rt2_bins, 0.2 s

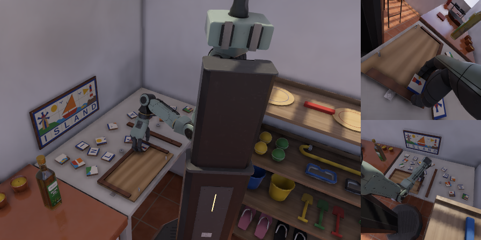R 310 333 41, 18 -10 -98, -86 47 -21, 63, tips 20 15 149, 31 97 150, 8 97 150, -13 49 73. Base. Camera -949 225 1145, 81 -6 -59, -1 -100 8

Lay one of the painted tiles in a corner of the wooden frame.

0 125 129 131 128 128 128 109 128 127 128 128 130 128 128 130 128 128 127 131 128 128 128
